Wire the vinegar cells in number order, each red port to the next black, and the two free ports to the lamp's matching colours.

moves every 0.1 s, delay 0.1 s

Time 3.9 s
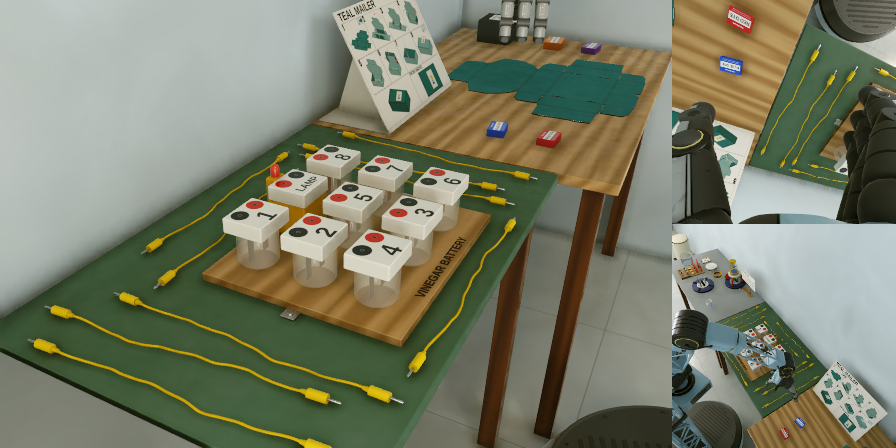C529 R591572588500600500484500401152t500408676i530590678m500590678r470590678e643432513

hold
Ri500503499r500503499
Ri500513494r500513494
Ri500520490r500520490
Ri500528482r500528482
Ri500522485r500522485
Ri500515489r500515489
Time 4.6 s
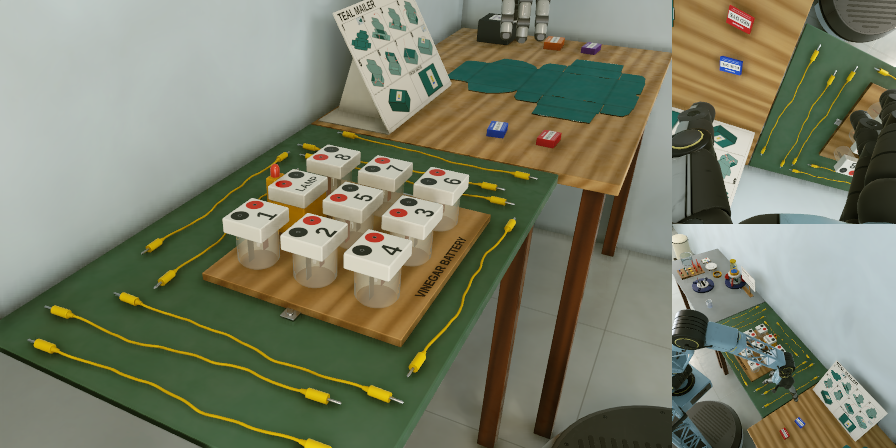C529 R591572588500600500484500401152t500407676i530617663m500590678r470617663e643432513

Ri500508494r500508494
hold
hold
B499500504
B497500514
B495500527
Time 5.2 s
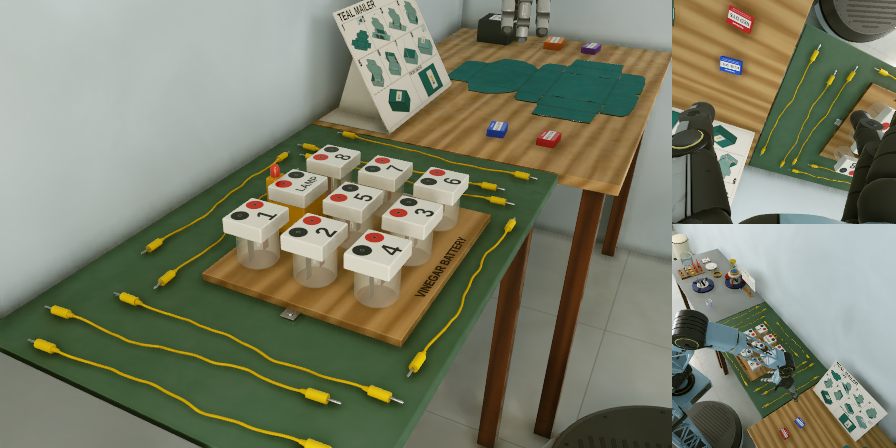C529 R590572587500600500484500401152t500407676i530623658m500590678r470623658e643432513

R499500499 B493500541
B490500553
R499500499 B488499562
R500499499 B487499568
B487499572
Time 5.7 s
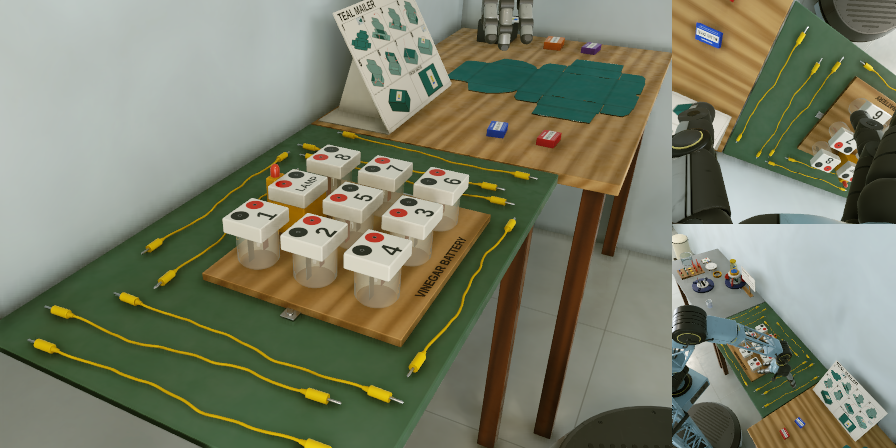C529 R575573574500600500500500400152t500407676i530623658m500590678r470623658e638432509

B487499572
B487499570
B487499565
B489499557
B491500547
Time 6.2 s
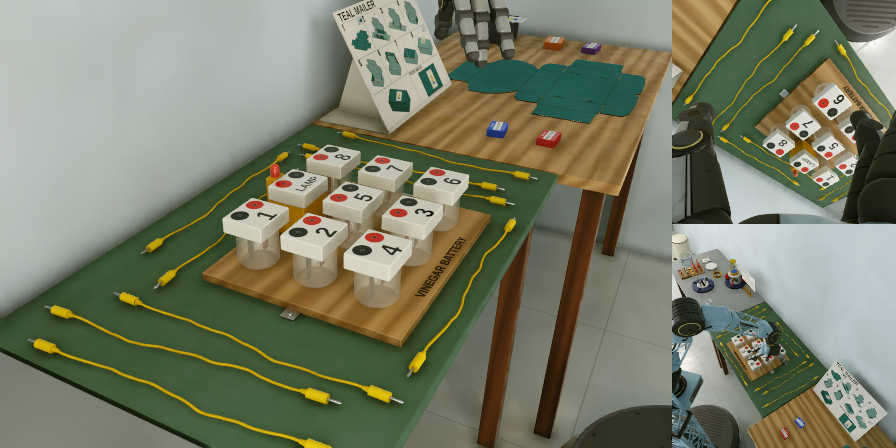C529 R555572547500600500525500403152t500407676i530623658m500590678r470623658e632432500

B494500534
R500500501 B496500521
R501500501 B500500509
R501500502 B510500503
B524500504
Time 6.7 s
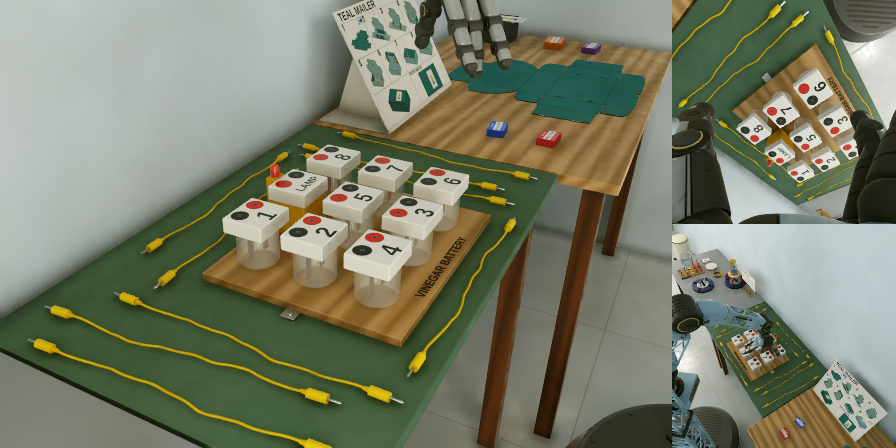C529 R548572534500600500535500406152t500407676i530623658m500590678r470623658e629432495

B539500507
B551500510
B558500511
B561501512
R500500499 B559501512
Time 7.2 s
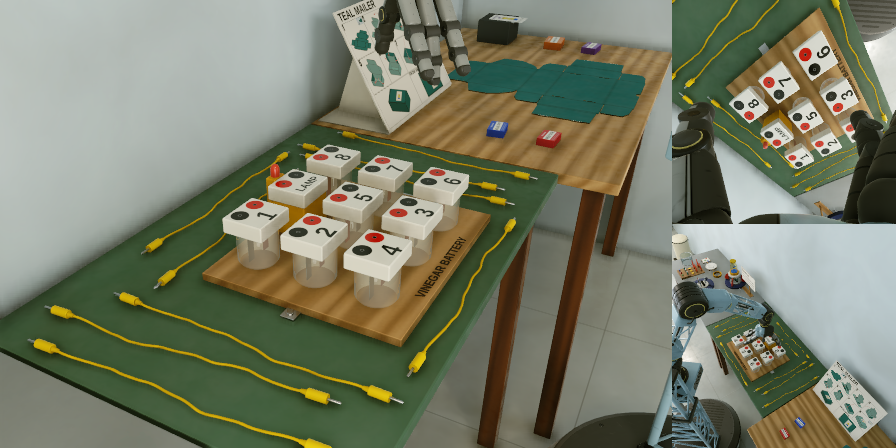C529 R524572521500600500538500408152t500407676i530623658m500590678r470623658e604432484

B553500510
B542500507
B529500506
B514500504
B503500496
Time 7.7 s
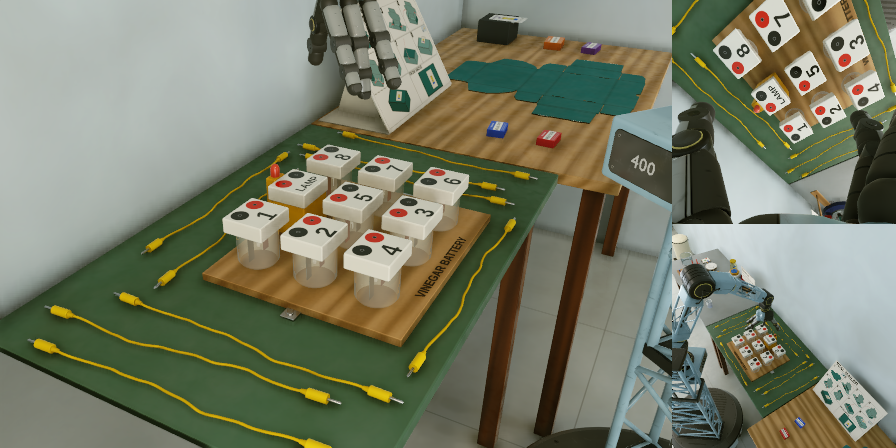C529 R501573508501600500541500409152t500407676i530623658m500590678r470623658e585432474

B498500487
B498500475
R500500501 B499500465
B499500455
B498500447
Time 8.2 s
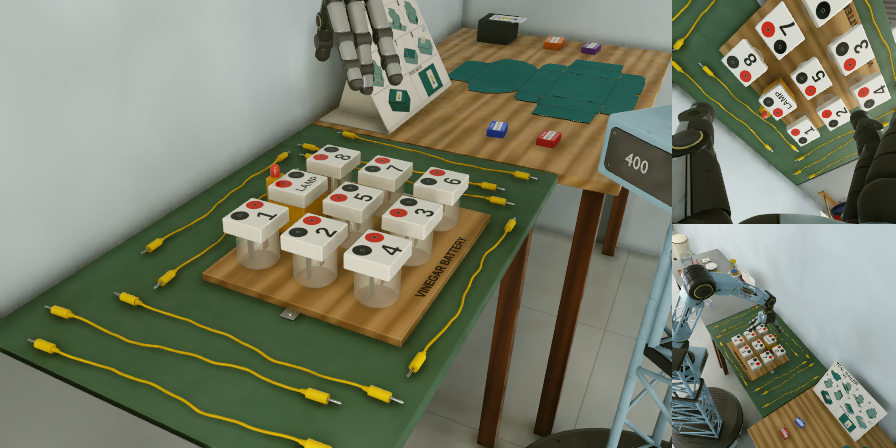C529 R507572519500600500534500406152t500407676i530623658m500590678r470623658e590432479

B497500440
B497500434
R501500501 B497500429
B497500425
B497500422
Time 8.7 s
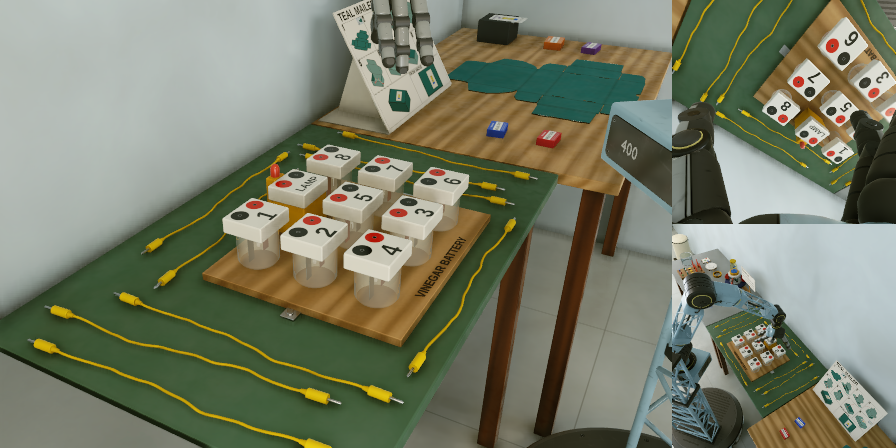C529 R531572547500600500511500401152t500407676i530623658m500590678r470623658e602432490

B497500421
B497500422
B497500425
B497500428
B497500433
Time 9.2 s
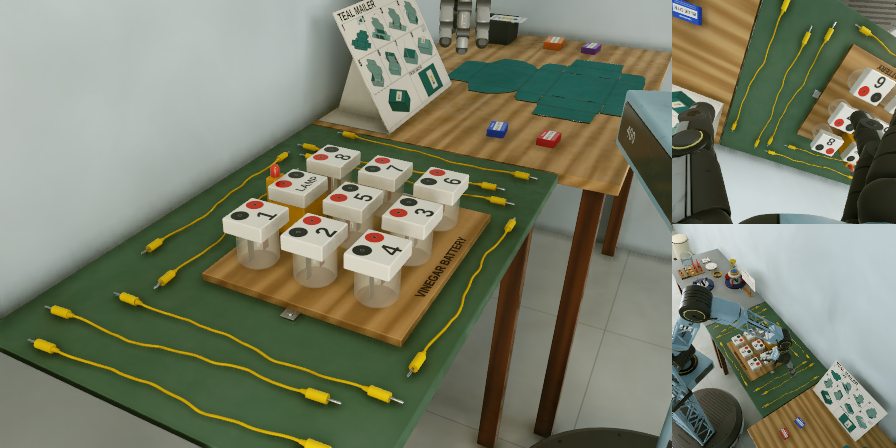C529 R563572571500600500486500401152t500407676i530623658m500590678r470623658e616432497

B498500439
B498500447
R499500499 B498500455
R499500499 B498500464
B499500474
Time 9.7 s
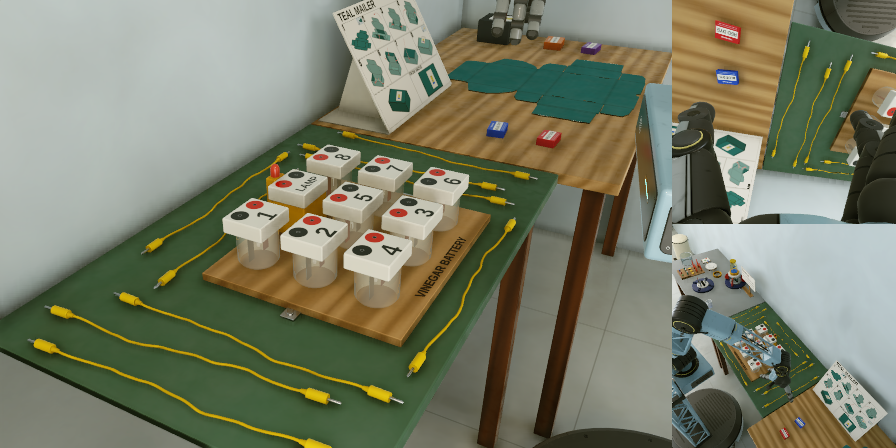C529 R593572584500600500465500406152t500407676i530623658m500590678r470623658e630432500

R498500500 B500500484
hold
hold
hold
hold
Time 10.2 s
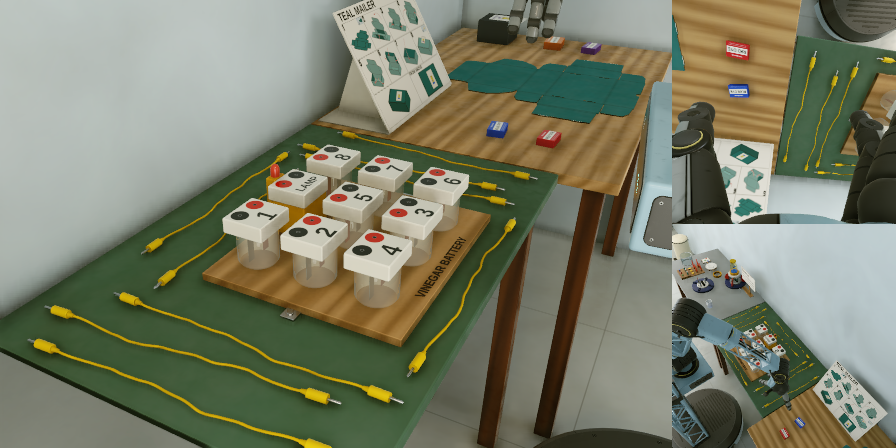C529 R601572586500600500460500408152t500407676i530623658m500590678r470623658e633432501

R491500492t500502500m500498500
R481500482t500506500m500494500
R469499469t500509500m500491500
R462499461t500510500m500490500
R458500457t500510499m500490499
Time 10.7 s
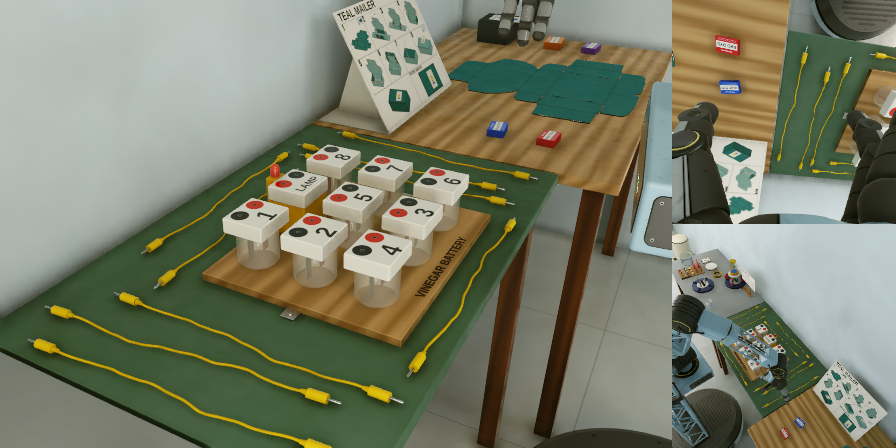C529 R592572577500600500460500408145t500415676i530623658m500582679r470623658e628429495

R456500457t500509499m500490499
R456500457t500507500m500489500
R456499456t500506500m500489500
R456499456t500506500m500489500
R456500456t500507500m500489500
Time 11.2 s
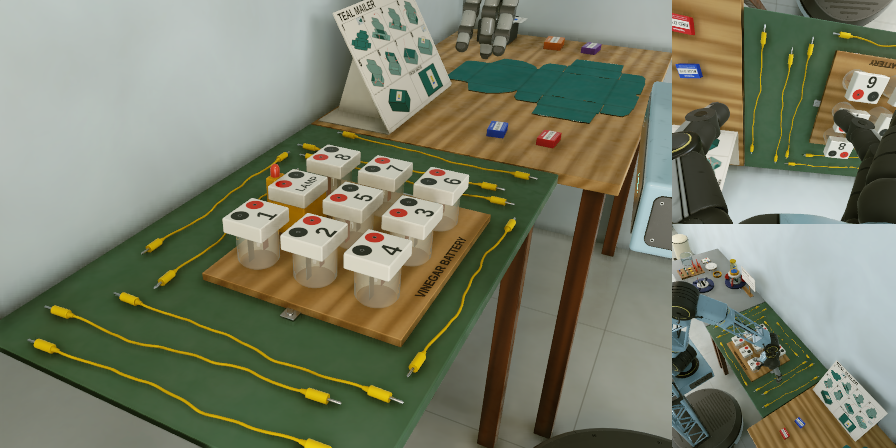C529 R569572554501600501460501408117t500426676i530623658m500566678r470623658e620425485

R456500457t500508500m500489500
R456500457t500508500m500488500
R455500456t500509499m500488499
R456500456t500509500m500488494
R456500456t500509500m500488489
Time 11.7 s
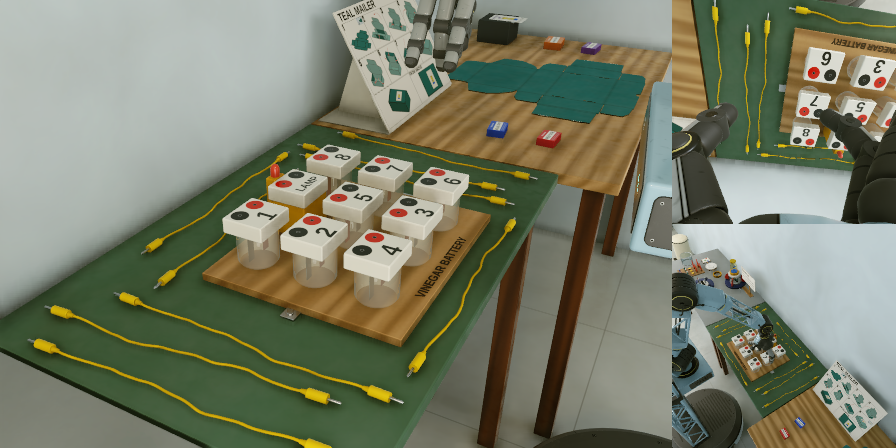C529 R546572531501600501460501408089t500436676i530623658m500549677r470623658e612424479

R456500457t500509500m500489485e486502501
R456500457t500510500m500490488
R456500457499500501500t500510499m500490493
R456500457t500510494m500490497
R458500459t500511489m500491499
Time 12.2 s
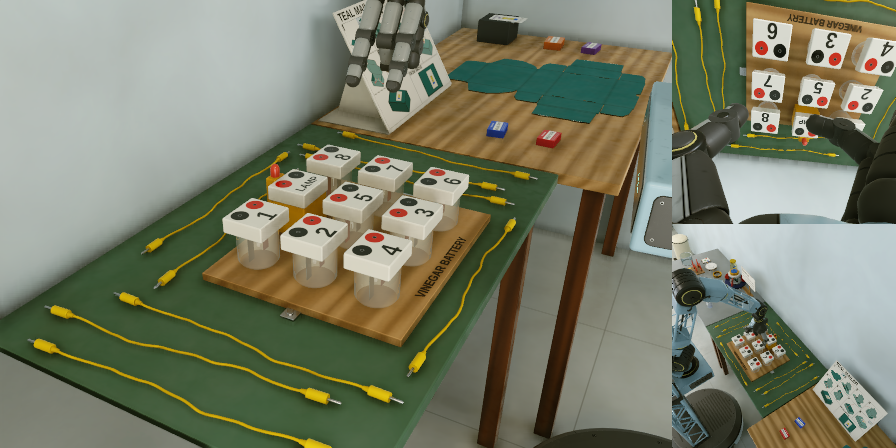C529 R522572508501600501460501408059t500449676i530623658m500531661r470623658e602426479

R466500467t500511485
R476500476t500510486m500494499
R488500487t500510491m500495500
Rt500508496
Rt500507499
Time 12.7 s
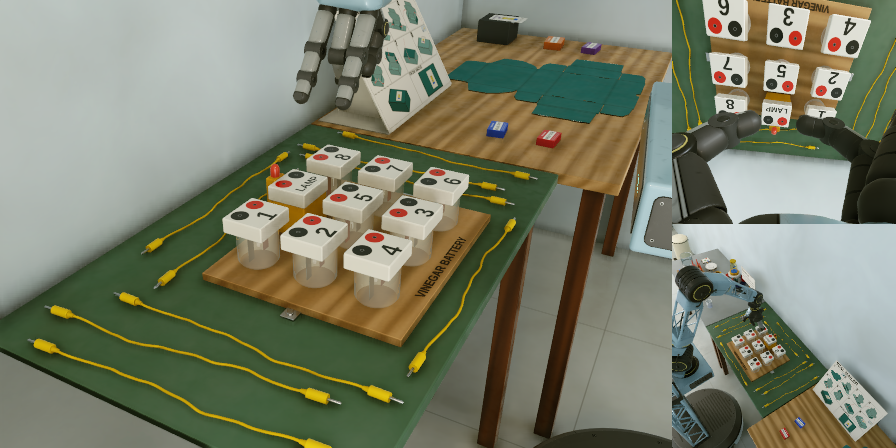C529 R509572495501600501460501408034t500465658i530623658m500522660r470623658e595428479

Rt500506501
Rt500506501
Rt500505501
R500499500t500505500e504505498
Rt500501499i500501499m500497499r500501499e507508495
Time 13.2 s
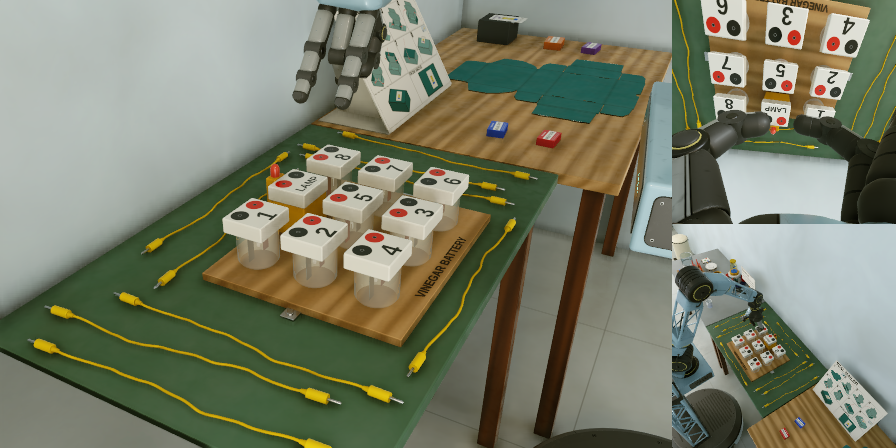C529 R509572495500600500460500408023t500474658i530623658m500520660r470623658e596428480

R500499500t500504497i500498501m500492496r500498501e508511492
Rt500502500i500501499m500501500r500501499e508512491
Ri500503497m500502501r500503497e509515490
Ri500505496r500505496e509516490
R499500500i500505496m500502501r500505496e508516490
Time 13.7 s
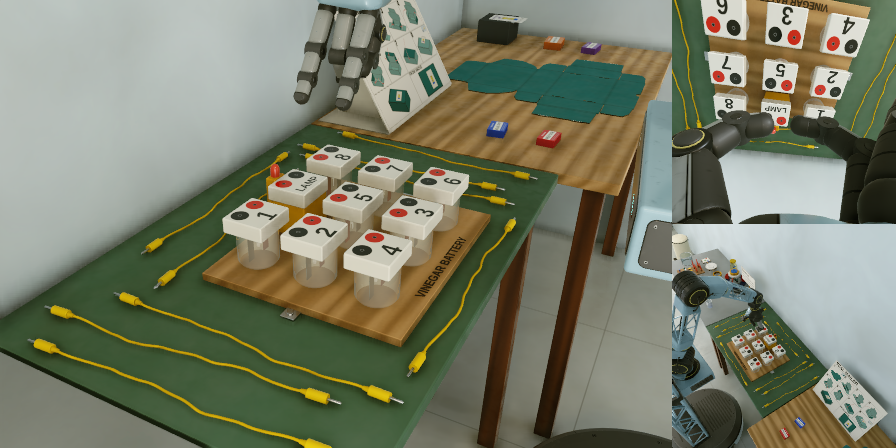C529 R510572495500600500460500408018t500478658i530621660m500519660r470621660e601435475

Re507514491
Ri500501499r500501499e506513492
Ri500501499r500501499e505510494
R500501500
Ri500502498r500502498e501504498
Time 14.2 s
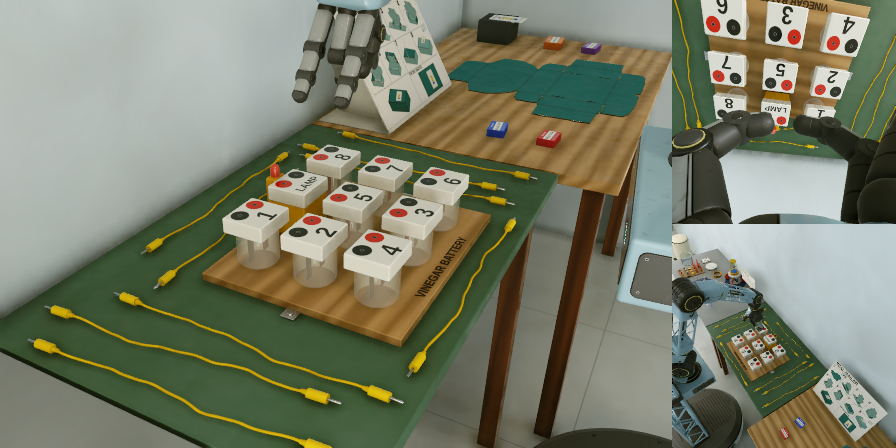C529 R509572495500600500460500408019t500478658i530623658m500520660r470623658e604440471

hold
hold
hold
hold
R500500500
R500499500e502503498
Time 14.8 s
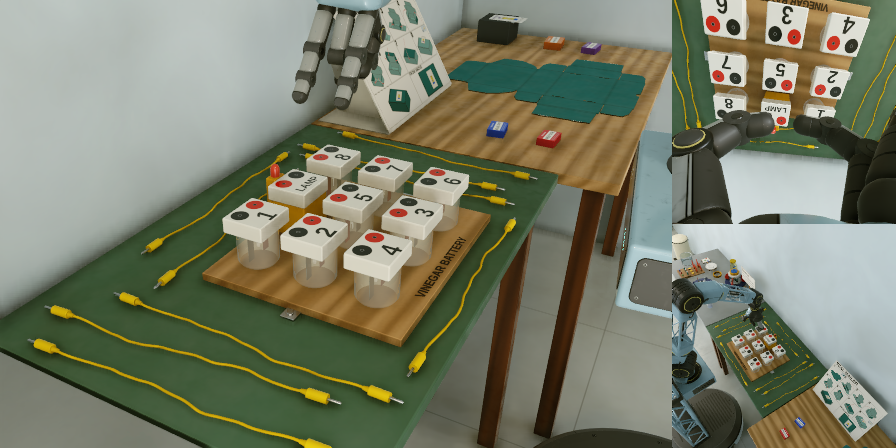C529 R509572495500600500460500408019t500478658i530623659m500520660r470623659e604441471

Re503506496
R501500500e503507495
R500501500e502505497
hold
hold
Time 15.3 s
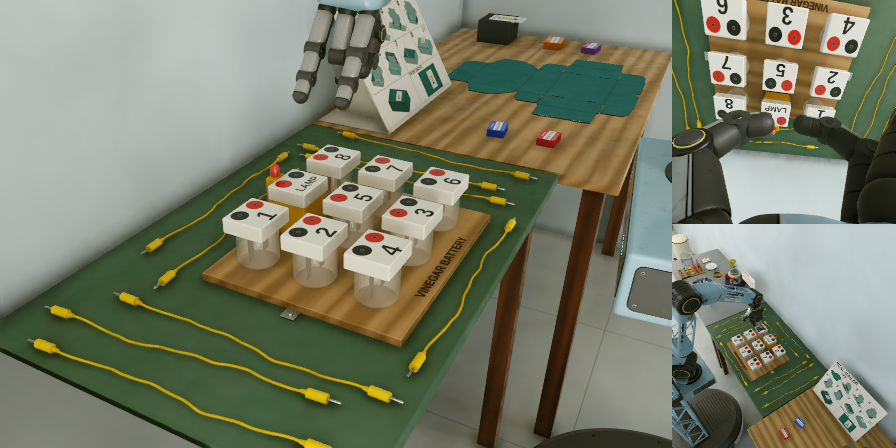C529 R509572495500600500460500408019t500478658i530623659m500520660r470623659e605444469

R500499500
hold
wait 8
R500501498
R499501497
R499501496
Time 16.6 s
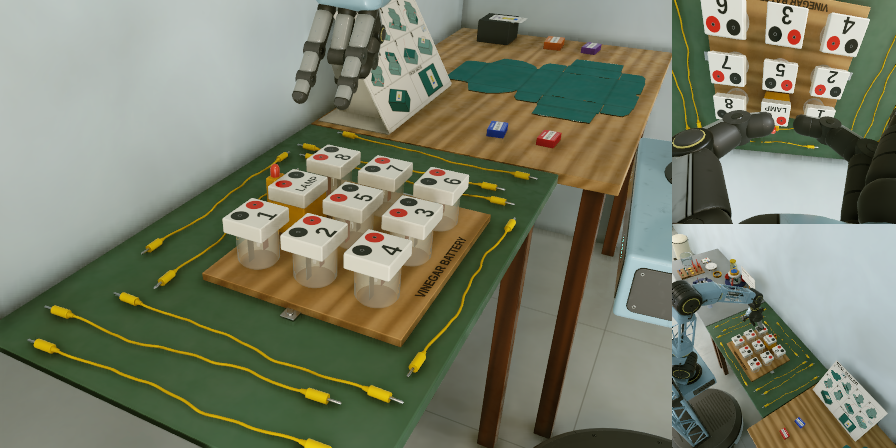C529 R509573494500600500460500408019t500478658i530623659m500520660r470623659e605444469

R499501495
R499502493
R498502492
R498502491e497500495
R498502490499500500500e497499494
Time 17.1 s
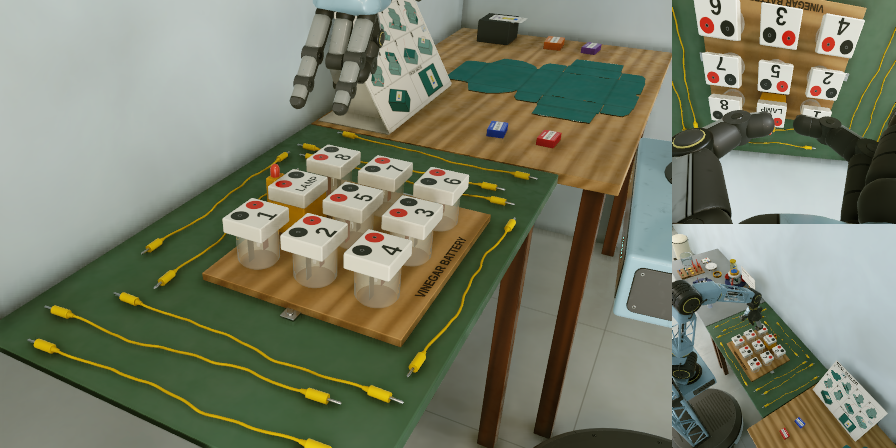C529 R508573491500600500460500408019t500478658i530623659m500520660r470623659e604444468

R497502488e497499495
R497503488e498500496
R498503487e498500495
R498503485e498499494
R497503484499500501500e498499494
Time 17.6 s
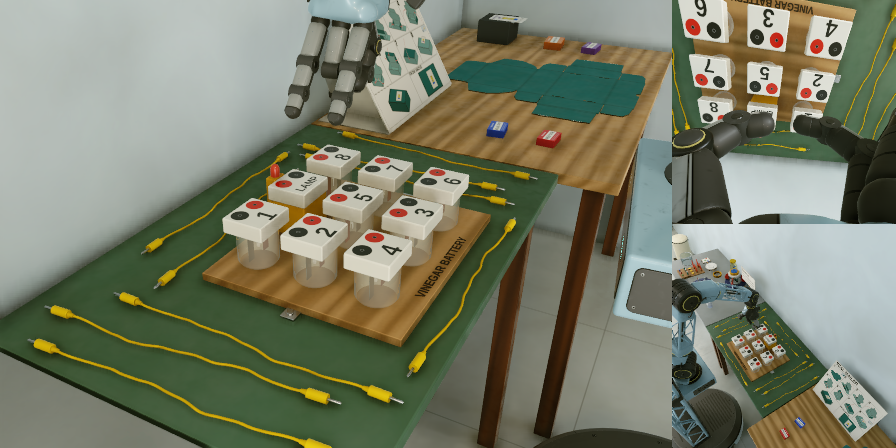C529 R507575485500600499460500408019t500478658i530623659m500520660r470623659e603444465

R497503484e497499494
R498503483e497500494
R498504482e497500493
R498504481499501500500e497500493
R498504481e497499493
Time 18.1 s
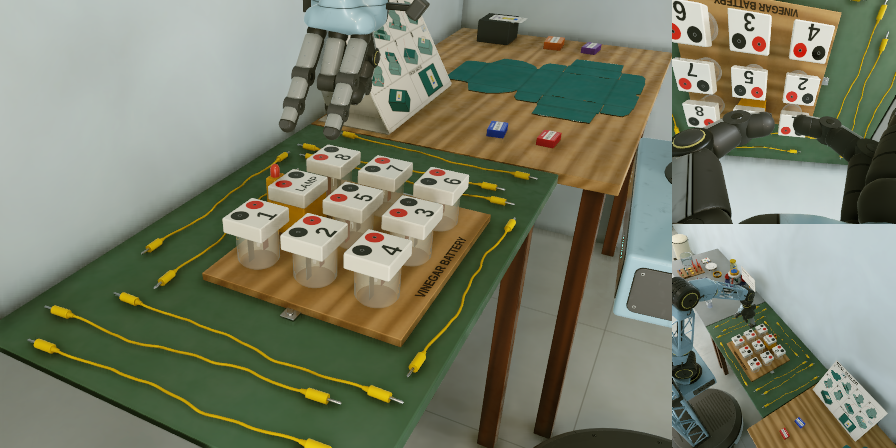C529 R506577476499600499460498408019t500478658i530623659m500520660r470623659e602443462

R499504481e498499493
R499504480e499500492
R499503479499500501500e499499492
R499503479e499499492
R500503479e499499492
